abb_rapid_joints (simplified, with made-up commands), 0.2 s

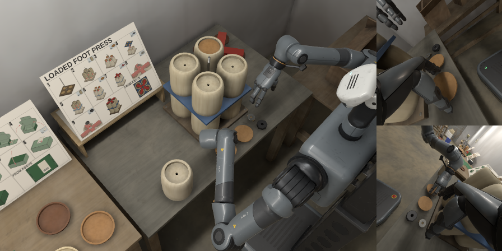R joints 22 65 -16 137 96 -76 -26, 410 -129 195, 0 0 -100, 5 100 0, 95, tips 17 -9 123, 29 103 125, 6 103 124, -13 40 66. L joints 8 43 -30 128 65 -76 -37, 404 89 40, 0 -1 -100, -5 100 -1, 93, tips 16 9 123, 28 -98 126, 6 -103 125, -13 -40 66. Torso joints 574. Base. Camera 0 740 1399, 37 -38 -84, -72 -70 0
T_ROB_R: MoveAbsJ [22.1,65.4,-16.5,137.2,95.6,-76.4,-26.2], v10, fine, tool0;
T_ROB_R: g_MoveTo 95.3;
T_ROB_R: Set_thumb [17.1,-9.2,123.1];
T_ROB_R: Set_index [28.7,102.6,124.7];
T_ROB_R: Set_middle [5.6,102.6,124.3];
T_ROB_R: Set_ring [-13.1,40.1,66.5];
T_ROB_L: MoveAbsJ [8.4,42.5,-29.8,128.0,65.4,-76.1,-36.8], v10, fine, tool0;
T_ROB_L: g_MoveTo 93.2;
T_ROB_L: Set_thumb [16.5,9.2,123.0];
T_ROB_L: Set_index [28.3,-98.4,125.8];
T_ROB_L: Set_middle [5.6,-102.6,125.0];
T_ROB_L: Set_ring [-13.1,-40.2,66.3];
Set_torso [574.1];
Set_base [0.0,0.0,0.0];

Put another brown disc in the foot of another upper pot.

T_ROB_R: Set_thumb [17.3,-8.7,123.7];
T_ROB_R: Set_index [28.5,102.2,124.8];
T_ROB_R: Set_middle [5.6,102.4,124.2];
T_ROB_R: Set_ring [-13.1,40.0,66.6];
T_ROB_L: MoveAbsJ [7.9,42.3,-30.6,127.0,64.6,-74.9,-37.8], v50, fine, tool0;
T_ROB_L: g_MoveTo 93.8;
T_ROB_L: Set_thumb [16.6,9.2,123.1];
T_ROB_L: Set_index [28.2,-102.0,125.1];
T_ROB_L: Set_middle [5.6,-102.8,124.9];
T_ROB_L: Set_ring [-13.3,-40.0,66.2];
